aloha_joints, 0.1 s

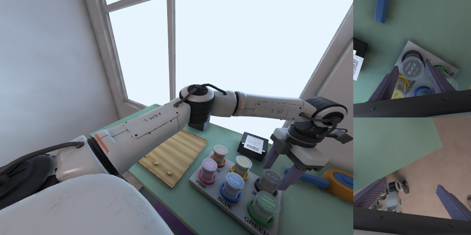R joints 152 78 -120 111 -67 114 -120, 329 -400 273, 0 0 -100, -42 -91 0, 128. L joints 98 3 -99 56 -79 88 6, 558 15 107, 0 0 -100, -72 -70 0, 68. Torso joints 310. Base. Camera 131 66 502, 58 63 -52, 73 -68 0
[1.709, 0.053, -1.722, 0.970, -1.373, 1.535, 0.106, 0.53, 2.647, 1.356, -2.092, 1.943, -1.168, 1.992, -2.093, 1.00, 0.310, 0.000, 0.000, 0.000]

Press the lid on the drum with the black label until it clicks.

[1.715, 0.055, -1.719, 0.974, -1.370, 1.541, 0.107, 0.58, 2.647, 1.356, -2.092, 1.944, -1.168, 1.993, -2.093, 1.00, 0.310, 0.000, 0.000, 0.000]
